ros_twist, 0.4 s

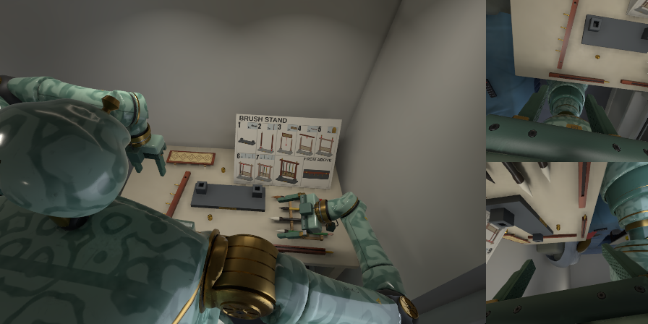R 361 -322 164, 1 85 -53, -99 -8 -15, 110. L 349 73 337, 0 0 -100, 0 -100 0, 60. Base. Camera -71 -253 893, 66 10 -74, 16 -99 2

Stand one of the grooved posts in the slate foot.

right_twist: {linear: {x: -0.065, y: -0.091, z: -0.073}, angular: {x: -0.38, y: 0.25, z: -0.05}}
right_gripper: {position: 0.110}
left_twist: {linear: {x: 0.000, y: 0.000, z: 0.000}, angular: {x: 0.00, y: 0.00, z: 0.00}}
left_gripper: {position: 0.060}
cmd_vel: {linear: {x: 0.000, y: 0.000}, angular: {z: 0.000}}
